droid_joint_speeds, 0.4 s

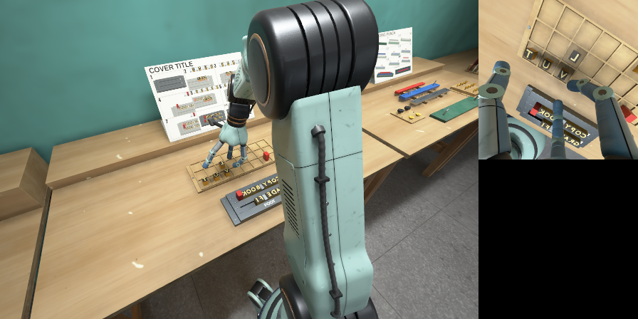R joints 38 11 105 20 59 65, 368 -224 94, 8 17 -98, -39 -90 -19, 75, tips 0 -87 145, 22 12 147, -21 12 147. Torso joints 204. Base. Camera 28 145 577, 45 -57 -69, -78 -62 0

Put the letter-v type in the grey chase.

[-0.06, 0.16, -0.02, 0.02, -0.13, 0.01, 0.47, 0.000, 0.000, 0.000, 0.000, 0.000, 0.000, 0.000, 0.000, 0.000, 0.000, 0.000, 0.000, 0.000]
